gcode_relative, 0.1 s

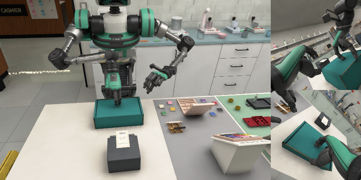R 498 -9 945, -6 0 -100, 100 2 -6, 51, tips 16 16 125, 22 80 125, 6 83 125, -10 41 63, -21 39 57. L 511 143 1002, 59 -58 -56, -49 29 -82, 41, tips 15 -19 124, 23 -75 125, 6 -75 125, -10 -41 66, -21 -39 59. Base. Camera 1266 3 1485, -84 9 -54, 10 99 0

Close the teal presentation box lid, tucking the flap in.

T1 G91 G1 X0.0 Y0.0 Z0.0 A0.0 B0.0 C0.0 S50.5
T1 M100 (thumb) -1.0 -0.1 -1.0
T1 M100 (index) 1.0 0.0 0.0
T1 M100 (middle) 1.0 -0.8 -0.1
T1 M100 (ring) 0.1 -0.1 2.6
T1 M100 (little) -0.2 0.0 2.0
T2 G91 G1 X0.0 Y0.0 Z0.0 A0.0 B0.0 C0.0 S41.0
